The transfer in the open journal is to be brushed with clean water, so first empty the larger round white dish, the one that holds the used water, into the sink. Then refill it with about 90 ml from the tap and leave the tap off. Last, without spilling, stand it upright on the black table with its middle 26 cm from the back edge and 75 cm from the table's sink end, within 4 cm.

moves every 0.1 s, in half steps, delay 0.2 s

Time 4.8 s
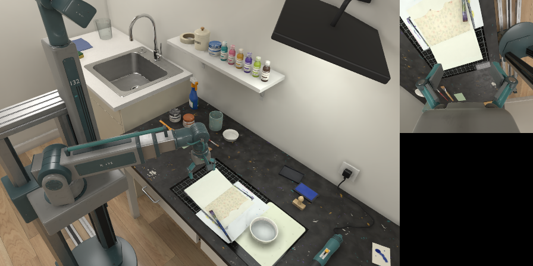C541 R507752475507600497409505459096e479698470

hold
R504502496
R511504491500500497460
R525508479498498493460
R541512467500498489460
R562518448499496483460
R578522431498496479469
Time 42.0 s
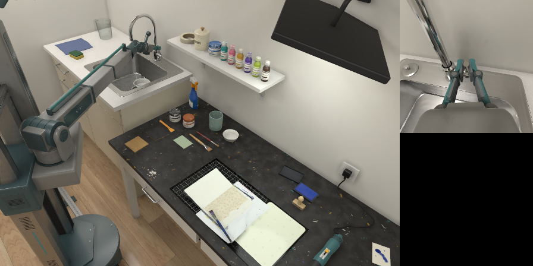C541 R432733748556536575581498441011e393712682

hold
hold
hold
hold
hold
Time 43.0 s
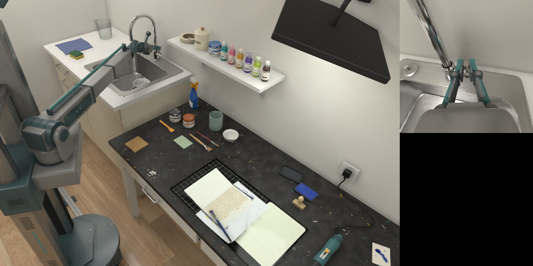C541 R432733748556536575581498441011e393712682

hold
hold
R497504495496500502500
R503500500487500510500
R509498507477500523500
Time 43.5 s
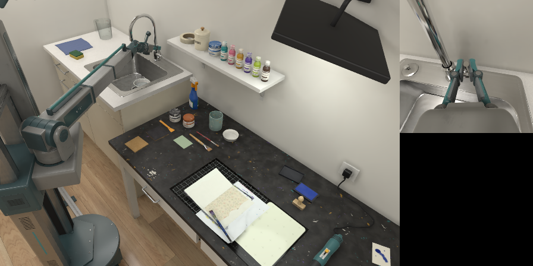C541 R432733748556536575581498441011e393712682

R517496514471500531500
R522494520471500531500
R527494524471500531500
R529496525471502531500
R529498525474502530500
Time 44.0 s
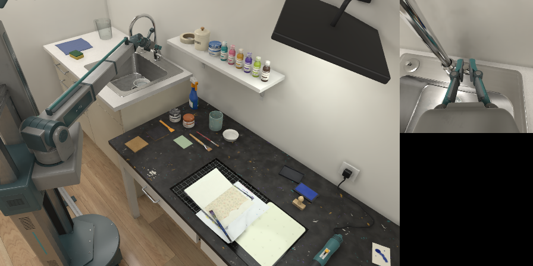C541 R433732750546558567581502441011e401699690

R529500525476502527500
R521502519484500518500
hold
R506500505507500495500
R502500501514500486500
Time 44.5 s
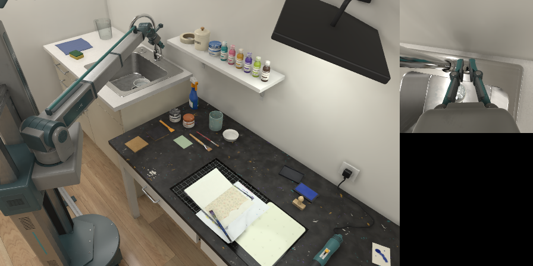C541 R437732754532578553580508440011e411689700

R502500501514500486500
R502500501
hold
hold
R503500502501500498525
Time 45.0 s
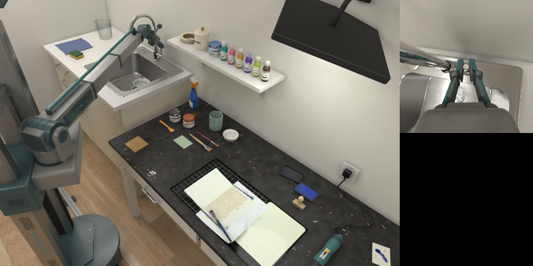C541 R437732753537573558580507441011e408692697

hold
hold
R502500501500500500500
hold
hold
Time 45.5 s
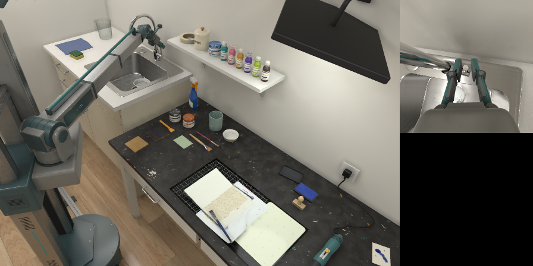C541 R437732754537572558580506441033e408692697

R498500499
R497494495
R491488488
R486480476501500498500
R479476466
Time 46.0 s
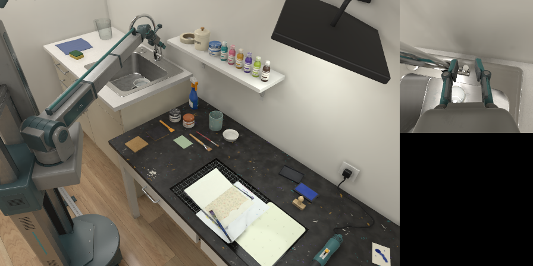C541 R437731753537572558580506441036e408691696

R469482452502500497500
R462498445
R454528439
R452558435
R451584433
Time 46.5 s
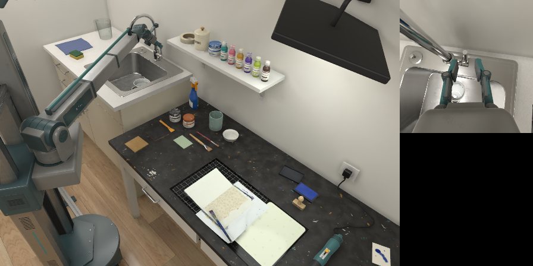C541 R430729742538571559580506441036e401691685

R451598436500502503500
R453608443500504510500
R453612450500504516500
R452616460499506524500
R452616470498508532500
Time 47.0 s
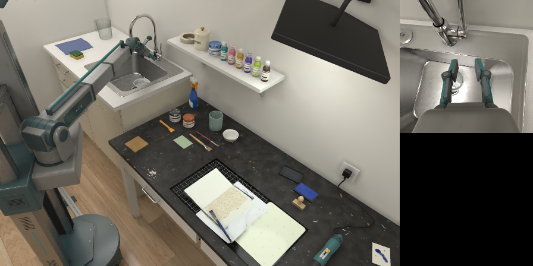C541 R420748730537572559579509440036e391709671

R455614477499508537500
R458608479499508537500
R462596483500508533500
R468580485499508527500
R477558490498506522500
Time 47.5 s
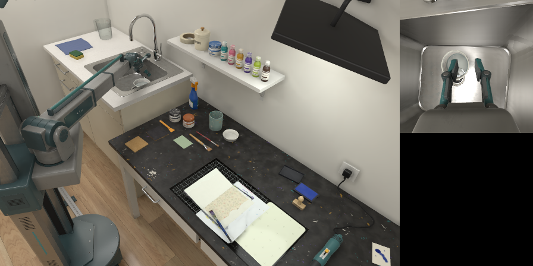C541 R410774723521579557571527435036e391728667

R485538493499504514500
R492520497
R496508499500500503500
hold
hold
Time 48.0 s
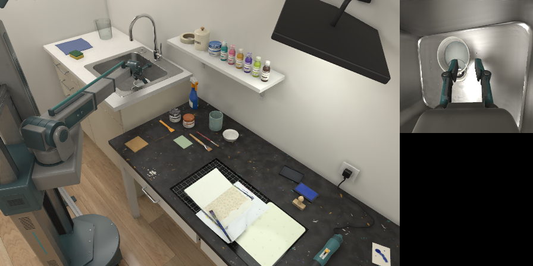C541 R405784722513582556565536432036e391734666

hold
R502508504
R503518510
R505534519
R506548525
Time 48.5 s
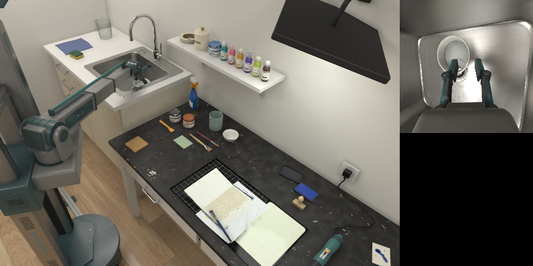C541 R405785722513582556565536433036e391735667

R505556529
R505556529
R505548527
R504540521
R503528515
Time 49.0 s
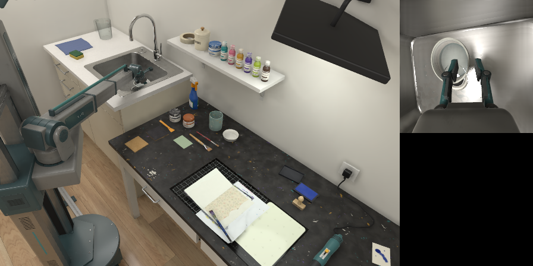C541 R407796728513582556565536433036e392745673

R503518510
hold
R500504503
hold
R500500500500500500464
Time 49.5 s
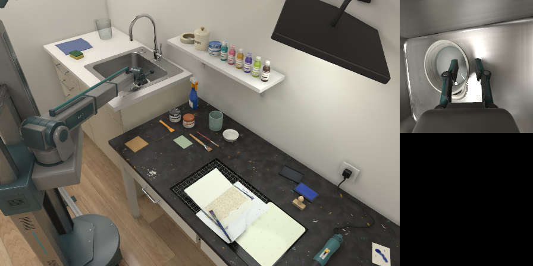C541 R407801731513582556565536433036e393749675

hold
hold
hold
hold
hold
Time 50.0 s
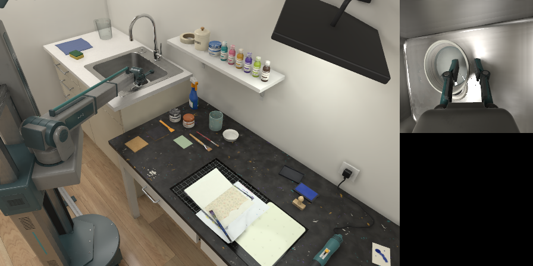C541 R407801731513582556565536433023e393749675

hold
hold
R500498500
R500492500
R500480500
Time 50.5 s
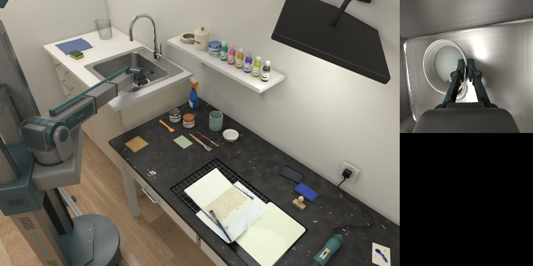C541 R407801731513582556565536433008e393749675

R500466500
R500456500
R500452500
R500460500
R500470500
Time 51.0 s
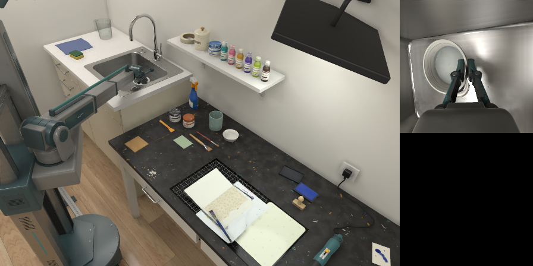C541 R407795731513582556565536433008e393743675

R500480500
R500490500
hold
hold
hold
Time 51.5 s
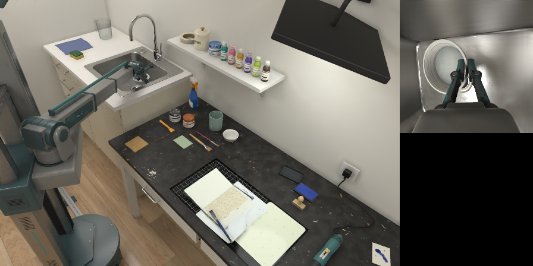C541 R407790731513582556565536433008e393739675

hold
hold
hold
hold
hold
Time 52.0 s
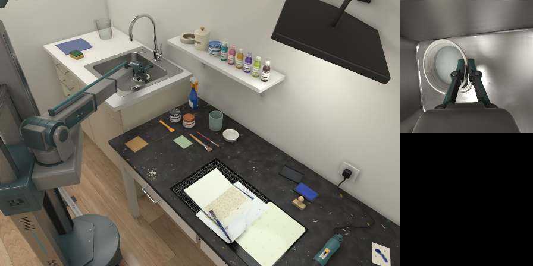C541 R407790731513582556565536433008e393739675

R498492499
R500484497
R498468493
R497454488
R496438479
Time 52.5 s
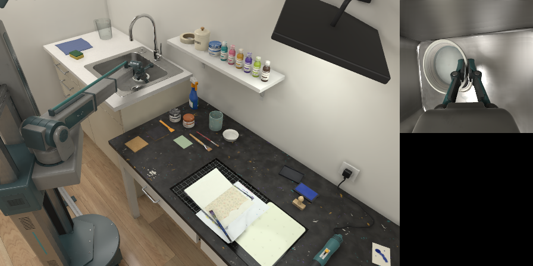C541 R407788731513582556565536433008e393737675

R497426472
R497412459
R496402446
R498398435
R504404427500502500500
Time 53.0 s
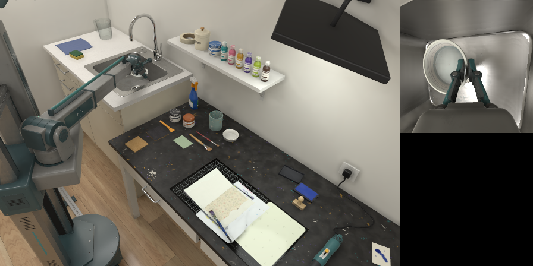C541 R406772724513582556565536433008e392722667

R515418416500506500500
R526430409500508500500
R535442403502508501500
R545454401500510500500
R559466399500512500500
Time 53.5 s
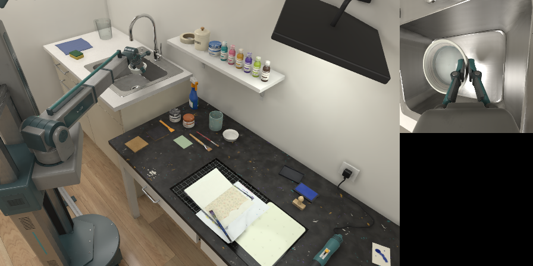C541 R409753706515582556563536431008e393706649

R569474396500512500500
R574482396500514500500
R574486396500514500500
R576488394500516500500
R577488392500516500500
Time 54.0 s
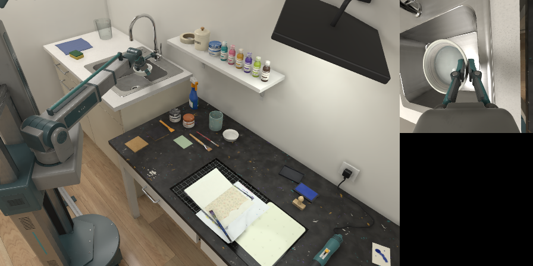C541 R423746683520582554556536425008e403701627

R575490391500516500500
R574494393500518500500
R572498392500518500500
R574500390500518500500
R574502390500518500500
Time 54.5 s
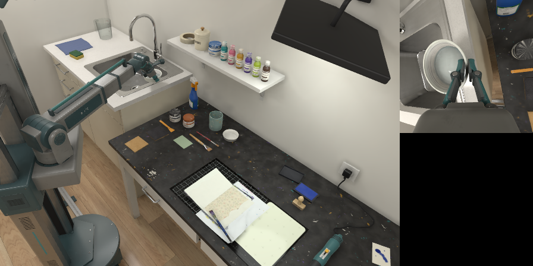C541 R440744659526582551546536419008e413699606

R575502391500518500500
R575506391498520499500
R576508390498520499500
R577510392500520500500
R578510394500520500500
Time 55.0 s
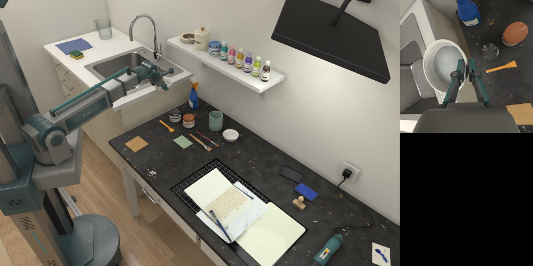C541 R457745634533582547534536413008e423700586

R580512395500522500500
R580514395500522500500
R580516398500522500500
R581518401498520499500
R584522403498520499500
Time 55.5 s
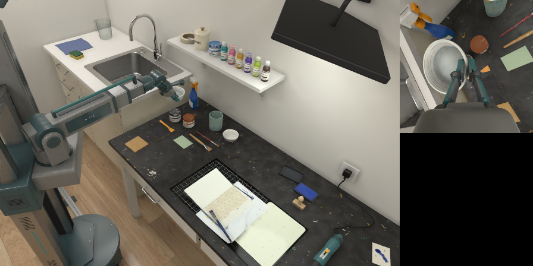C541 R475748609540582541519536409008e434703568

R587526403498520499500
R588528404500522500500
R587530406500522500500
R587530408500520500500
R590534408500520500500
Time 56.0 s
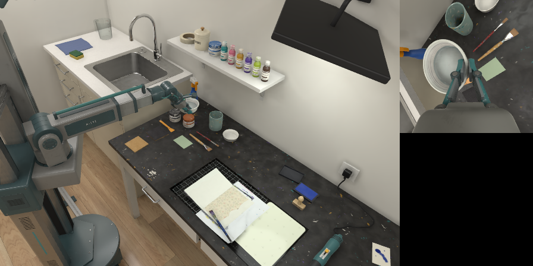C541 R494754587546582534505536407008e448708554

R592534409500520500500
R592532412500520500500
R592534412498518499500
R592536412498518499500
R592536412500518500500
